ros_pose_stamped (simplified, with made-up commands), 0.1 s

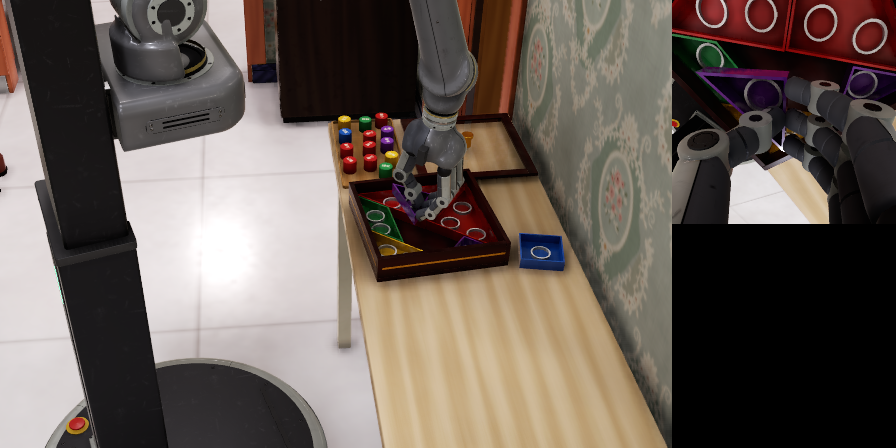R 503 -31 798, -6 8 -99, 64 -76 -10, 0, tips 0 -10 175, 30 9 178, 0 9 177, -30 10 177. Base. Camera -188 -1288 1814, 30 74 -60, 93 -38 0
pose: {position: {x: 0.5025, y: -0.0312, z: 0.7977}, orientation: {x: -0.938, y: -0.342, z: 0.016, w: 0.049}}
gripper: {position: 0.0000}
thumb: {thumb_x: 0.0000, thumb_y: -0.0103, thumb_z: 0.1753}
index: {index_x: 0.0303, index_y: 0.0086, index_z: 0.1781}
middle: {middle_x: 0.0000, middle_y: 0.0093, middle_z: 0.1774}
ring: {ring_x: -0.0303, ring_y: 0.0099, ring_z: 0.1774}
base: {forward: 0.0000, left: 0.0000, turn_left: 0.000}

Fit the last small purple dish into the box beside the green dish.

pose: {position: {x: 0.5002, y: -0.0196, z: 0.7876}, orientation: {x: -0.952, y: -0.301, z: 0.017, w: 0.053}}
thumb: {thumb_x: 0.0000, thumb_y: 0.0183, thumb_z: 0.1580}
index: {index_x: 0.0303, index_y: -0.0078, index_z: 0.1703}
middle: {middle_x: 0.0000, middle_y: -0.0051, middle_z: 0.1700}
ring: {ring_x: -0.0303, ring_y: -0.0054, ring_z: 0.1701}
